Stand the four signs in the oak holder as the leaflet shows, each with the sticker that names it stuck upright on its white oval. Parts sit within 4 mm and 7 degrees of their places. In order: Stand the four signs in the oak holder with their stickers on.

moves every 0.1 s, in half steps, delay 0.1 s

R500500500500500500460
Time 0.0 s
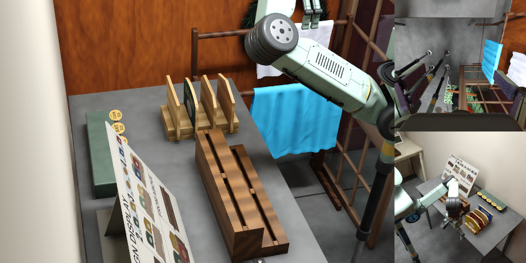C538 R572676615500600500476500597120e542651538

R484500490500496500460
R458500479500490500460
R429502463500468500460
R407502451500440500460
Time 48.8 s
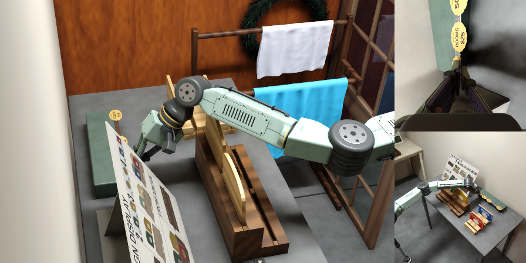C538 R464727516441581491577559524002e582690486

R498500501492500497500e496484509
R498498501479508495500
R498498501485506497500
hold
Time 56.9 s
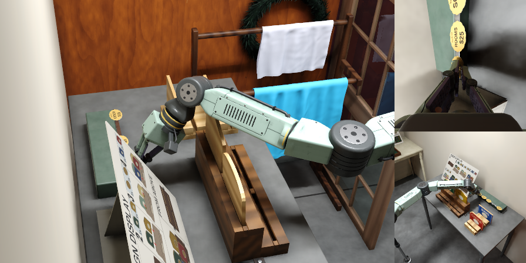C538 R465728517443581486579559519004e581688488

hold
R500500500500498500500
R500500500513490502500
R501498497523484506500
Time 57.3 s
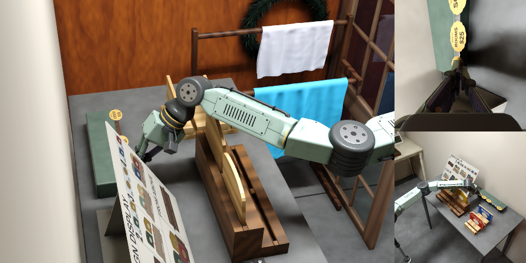C538 R465728517443581487578559523001e581688487

R501498497529480508500
R501498497528482506500
R502500499518488504500
R500502500
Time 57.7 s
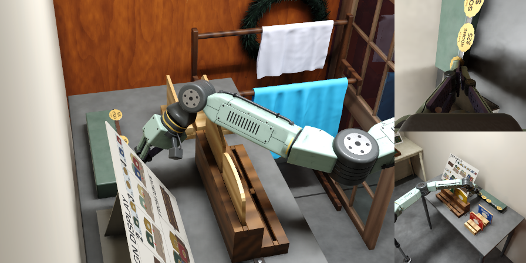C538 R465728516441580494572556541000e583691485

hold
hold
hold
R512474501e506482490
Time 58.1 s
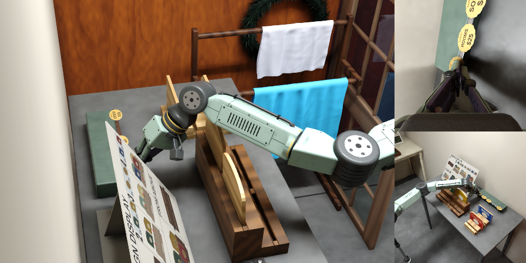C538 R465728517440580495571556542000e583692484

R526442502498500501500e513468477
R539406502497502506500e524456463
R548388502493502513500
R554374499487500523500
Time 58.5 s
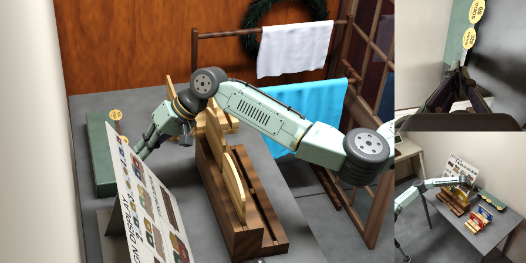C538 R472710517436576493568561540000e588683477

R559378501481500528500e544454450
R569382502479502533500e553450445
R582392502479502533500e555454449
R599408505479502533500e563464444
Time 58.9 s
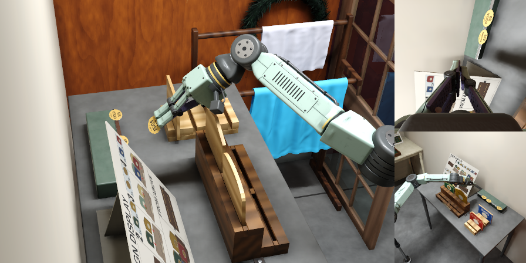C538 R487686517420558484552580530000e598674466

R613426509479502533500e565470448
R617458513479502533500
R618484520481502533500
R614514524481500533500
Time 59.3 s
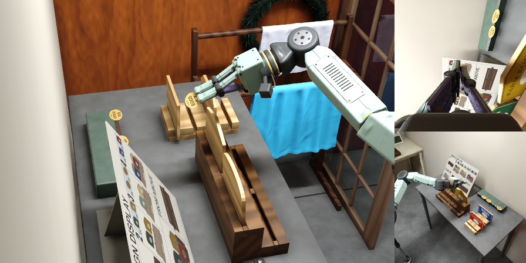C538 R511676520408534479531594516000e611671455

R602536526482500530500e525508483
R578554525484500526500
R549564517488500520500
R519576510491500514500
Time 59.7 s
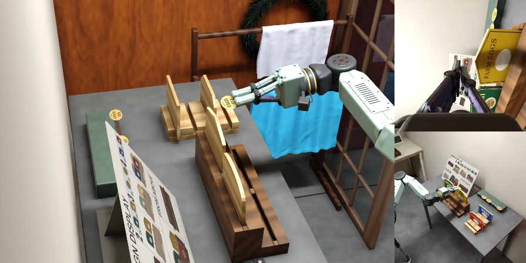C538 R528686524404513476512599505000e614675453

R496582505494502510500
R485572501497500506500e486532503
R487554500497500504500e488518504
R494528501e493510504
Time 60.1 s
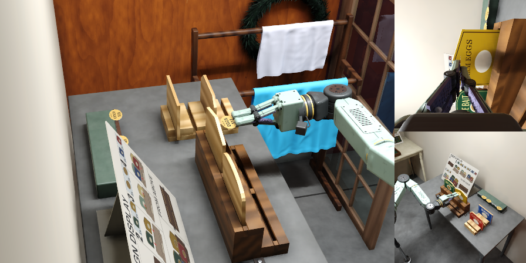C538 R526700525403507476506600501000e611681454

R498510501
hold
hold
R496506497502500499500
R494512497
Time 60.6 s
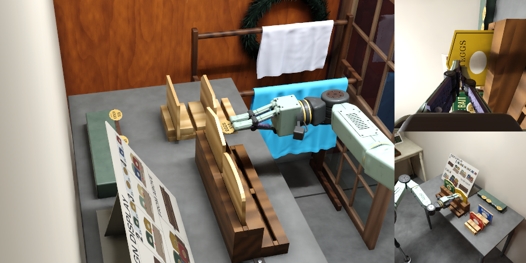C538 R526702525403507476507600501000e611683454

R494520497
R494524497
R492526497
R493528499
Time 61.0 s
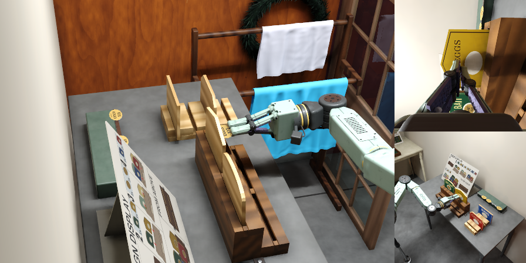C538 R524706524403507476507600502000e610685454

R493526499
R489528497
R487524496
R485520497e494502505
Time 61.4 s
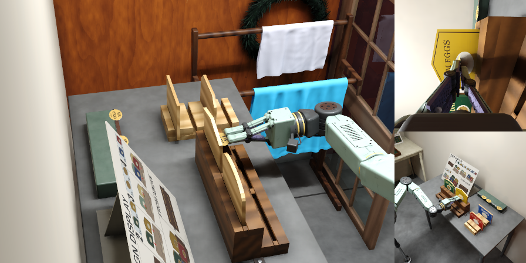C538 R523712524403507476507600502000e610689455

R485514497
R485510497
R485506497
R485502497
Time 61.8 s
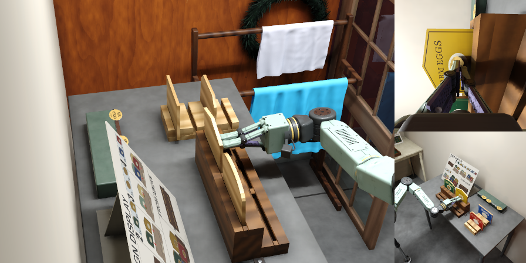C538 R519715523403507476507600502000e609689455

hold
R495500498
hold
hold
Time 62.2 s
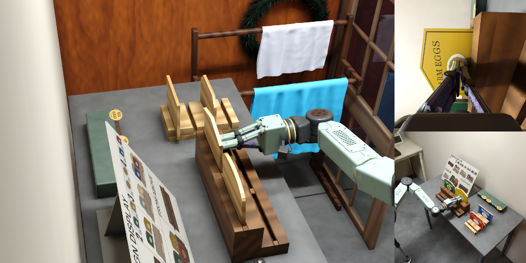C538 R518715523403507477507600502000e609689455

R503500501
R510500502
hold
R505500502
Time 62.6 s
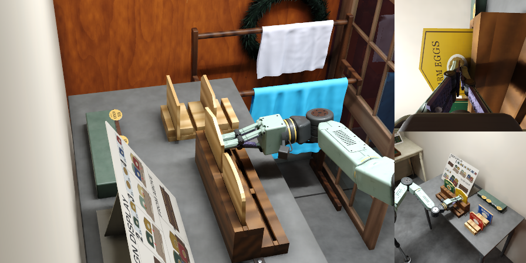C538 R519715523403507477507600502000e609689455

hold
hold
R500500500
hold
R501500502
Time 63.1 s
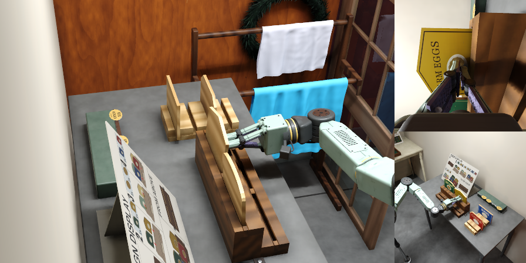C538 R519715523403507477507600502000e609689455

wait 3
R498500501500500500510
R498500501500500500507
hold
hold
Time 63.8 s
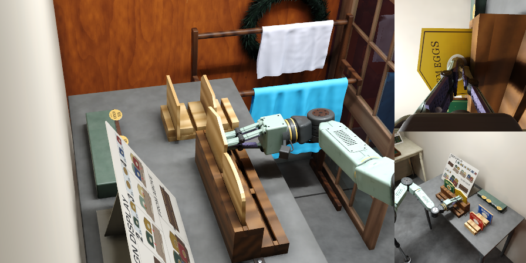C538 R519715523403507477507600502013e609689455

R502500499501500497500
R504496500503500485500
R505494502507500469500
R503490501507500462500
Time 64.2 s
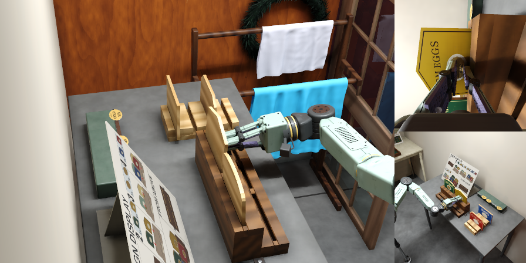C538 R520714523404518477518598504013e610687455

R500486500509500461500
R496482497509500461500e504458500
R497478495508500464500e506456499
R505474479506500477500e523466488
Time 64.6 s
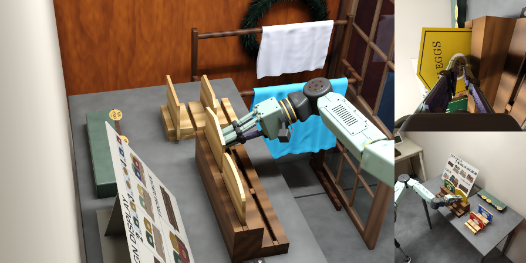C538 R519711523413545479544589510013e611678454

R515470459503500489500
R529458442503500485500
R539442432508498471500
R539424428511498452500e548474480
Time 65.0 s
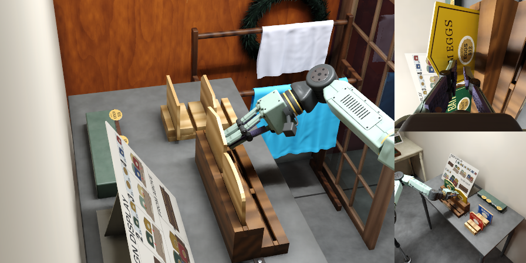C538 R525702512420557480556582514013e623672449

R534414426514500436531e517470498
R522416430519500432500e490452516
R510418429517500433500e471438531
R496436428515500438500e453448540
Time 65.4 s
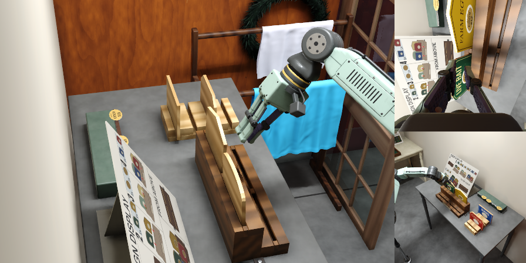C538 R530684497455589489586547521024e623663451

R482460426513500443500e444458547
R471484427512500449500
R469504435509500457500
R474526455506498468500e450490542
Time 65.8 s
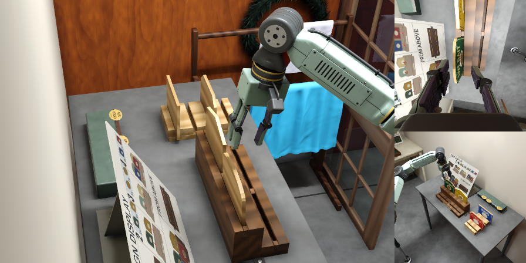C538 R526679484486599498596514523044e614657458

R483544475501498479500e474494525
R492556489499500489500e491508505
R495562496500500496500e502522490
R499558498
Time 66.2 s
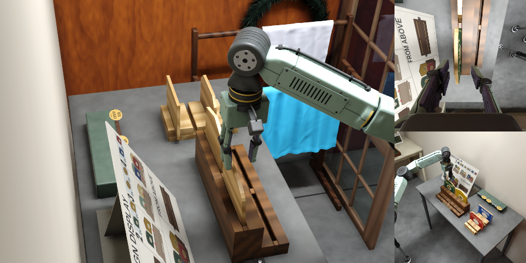C538 R523690479500600501597500523044e606658463

R499544498500498500472
R500526500
hold
hold
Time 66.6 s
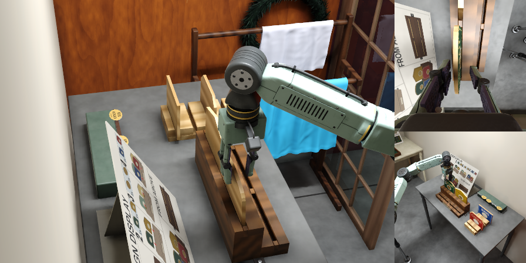C538 R523696479500600501597499524031e607662461

hold
hold
R500500500500500500484
hold
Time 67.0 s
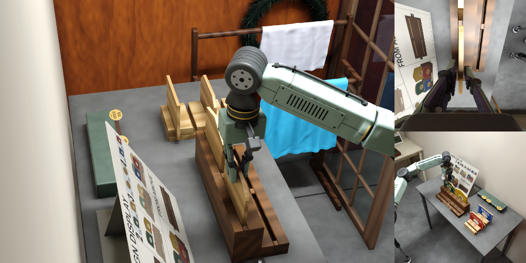C538 R523696479500600501597500524015e607662461

hold
hold
hold
hold
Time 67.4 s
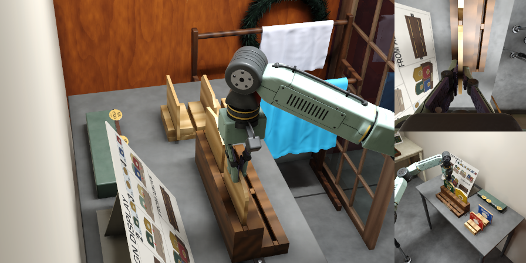C538 R523696479500600501597500524008e607662461

hold
hold
R500500500500500500519
hold
hold
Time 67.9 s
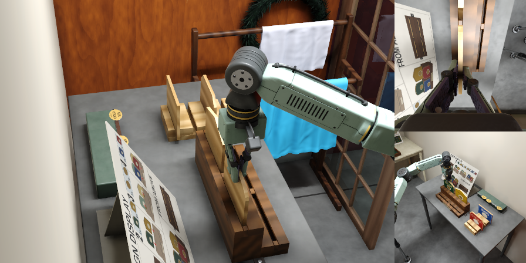C538 R523696479500600501597500524013e607662461

hold
hold
hold
R500488500
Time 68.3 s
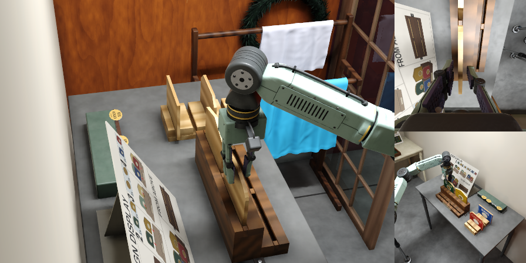C538 R523696479500600501597500524027e607662461

R500464500
R500442509
R501432524
R500434547e487460532
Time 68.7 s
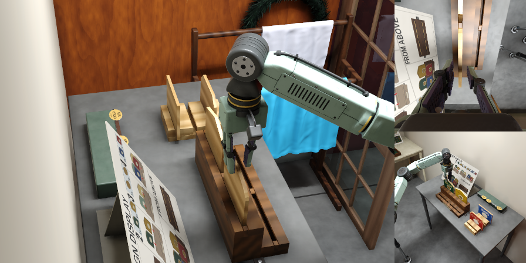C538 R523686481500600501597500524027e605657464

R501444576500502500500e482464534
R504460599e480472535
R505478622500504500500e474482536
R506496628500504500500e471492535
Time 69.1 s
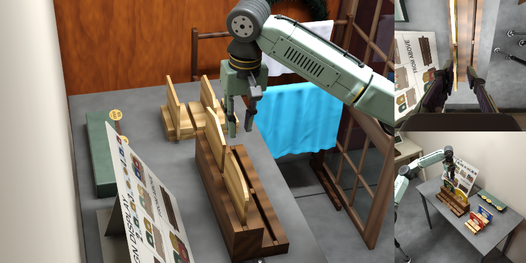C538 R524677500500600500597500522027e601651472

R507510634500504500500e466498538
R506520632500504500500e465502541
R507528634500504500500e461506547
R506534632502504499500e460508553
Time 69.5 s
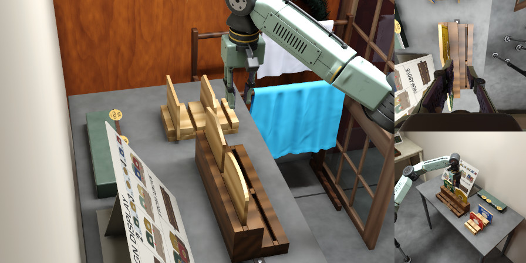C538 R525679525500600500598500520027e596651478

R505536631502504499500e460510557
R503534631502504499500e459510564
R501536632500504500500e458512571
R499536629501504502500e459512578
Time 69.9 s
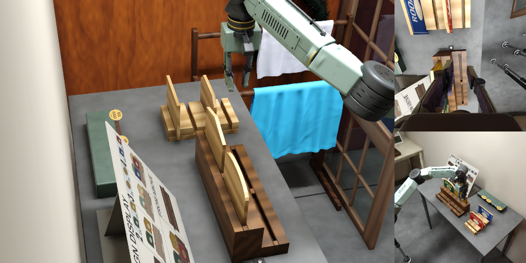C538 R526687556501600499599499517027e585653495

R497538628503504501500e462514583
R497536624e468516586
R497532615501502502500e473516586
R497528594e482514573
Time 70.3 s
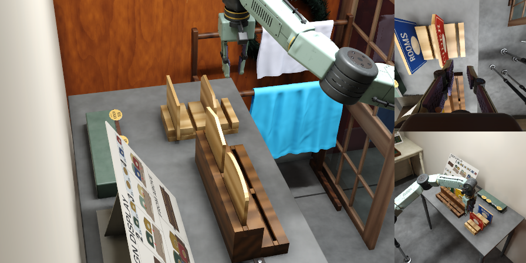C538 R525695582501600500599499515027e578656513

R498520569e487510557
R497512542e493506535
R499504519
hold
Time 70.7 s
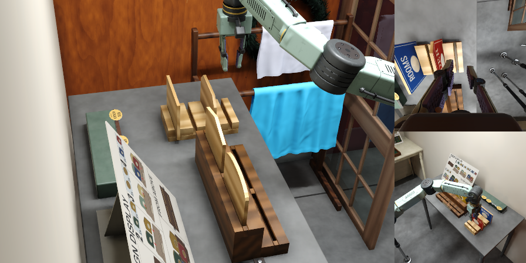C538 R525698592500600500599500514027e577658522

hold
hold
hold
B501500501
B508501504
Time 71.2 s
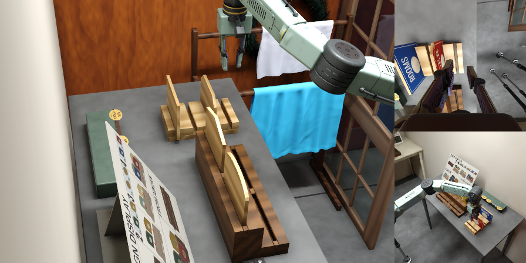C538 R525698592500600500599500514027e577658521

B522505509
B538509516
B549512521
B553513523
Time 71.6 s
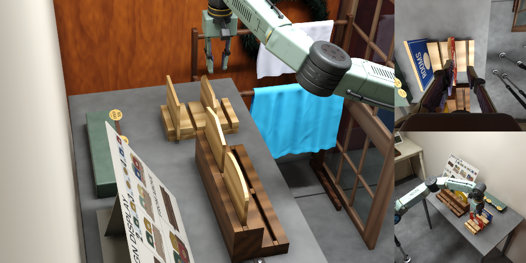C538 R508698585500600500598500519027e562658516

B551512522
B542510518
B527506512
hold
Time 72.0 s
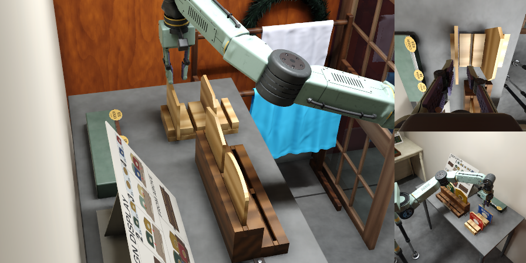C538 R485699574501600500597499524027e544658509

hold
hold
hold
hold
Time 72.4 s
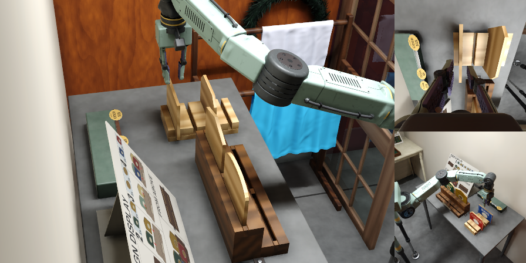C538 R486698575500600500597500524027e544658509

hold
hold
R500530504
R500560509500502500500
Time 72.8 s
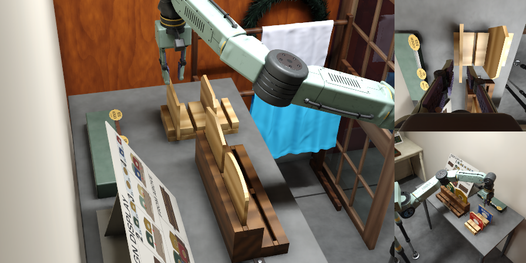C538 R486700575500600500597500524027e544659508

R500576509
R500568504e494528489
R500560500e496524488
R500548500e497520490
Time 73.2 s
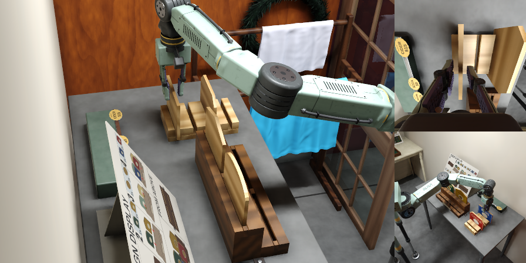C538 R486714576500600500597500523027e542665506

R500530500
hold
hold
R500498500500500500474
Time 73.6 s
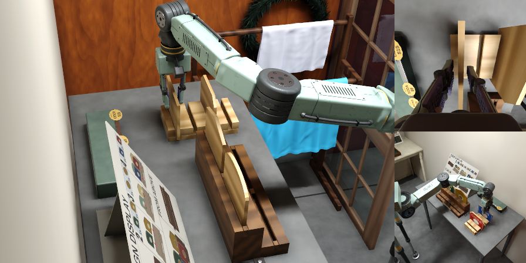C538 R486718576500600500597500523027e542667506

R500500500
hold
hold
hold
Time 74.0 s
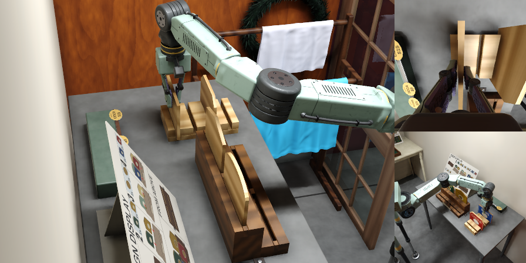C538 R486718576500600500597500523008e542667506

hold
hold
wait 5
R502500499
hold
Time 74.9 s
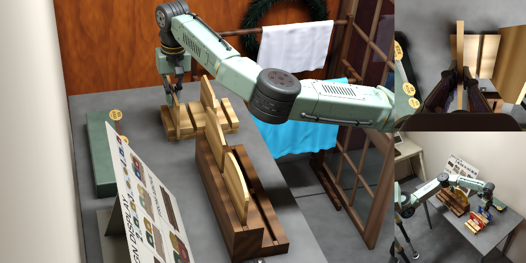C538 R486718576500600500597500523008e542667506

hold
hold
R500472500
R502440499
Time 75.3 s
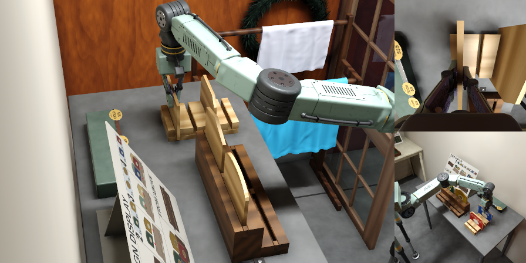C538 R486717576500600500597500523008e542667506

R506408495e511454508
R510392486e514446506
R517382473e521442496
R525378462e527442486
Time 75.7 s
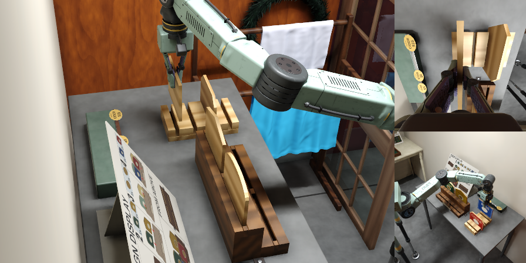C538 R487698574500600500597500523008e544659507

R535382446e532442470
R544392432e537448454
R551412417e541458436
R558424404e550466422
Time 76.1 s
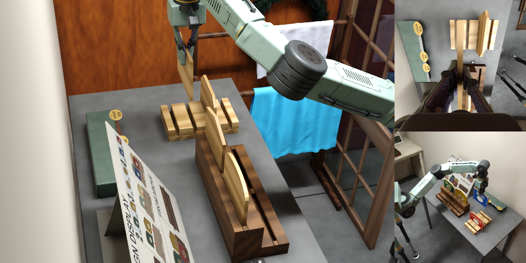C538 R497673559499600500597501523008e553645496

R562442393e554478413
R563460391e559488410
R566478384e566498402
R570496383e570510400
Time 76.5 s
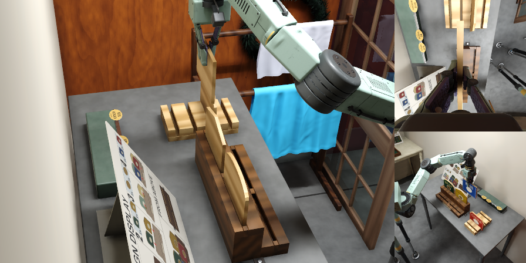C538 R510663537499600500597501523008e565642477

R568514383e573524401
R566530384e576536404
R565544387e593526411
R563554391e602524420
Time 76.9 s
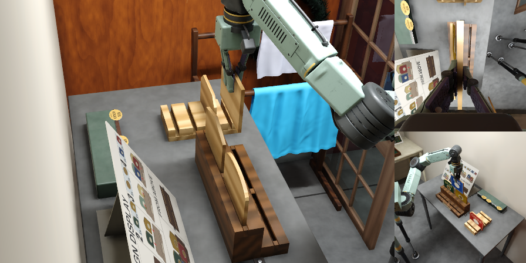C538 R524668513499600500597501523008e583648457

R560566399e611518431
R555578406e606528440
R548594419499498498500e590546448
R539606432e583540461
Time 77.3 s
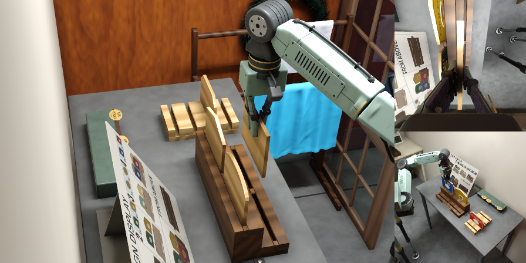C538 R536685493500600500597500524008e605655443

R530604449e569530473
R524594460e552536478
R517576476e531542482
R509556486e517530489
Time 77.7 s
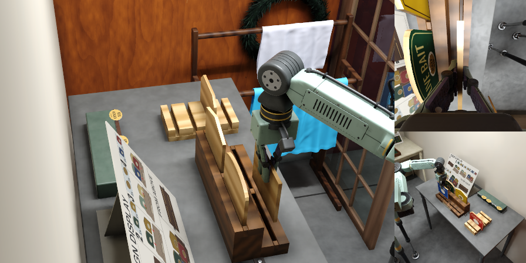C538 R541703484500600500597500524008e615660439

R503526496
R501508497500500500500
hold
hold
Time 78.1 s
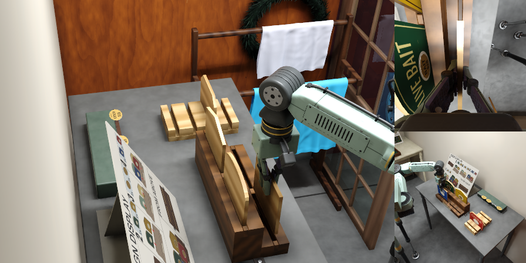C538 R541709483500600500597500524008e617664437

R499516503
R499532503
R499534503
R500528500
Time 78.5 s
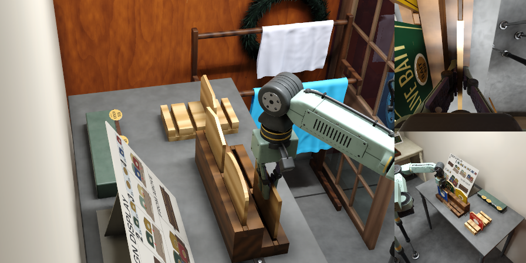C538 R541714484500600500597500524008e617667437

R500526500
R500524500
R500514500
hold
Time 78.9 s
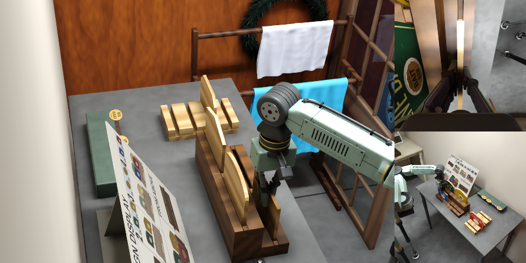C538 R541718484500600500597500524008e617670436

hold
R500502500502500499519
Re503494501
hold
hold
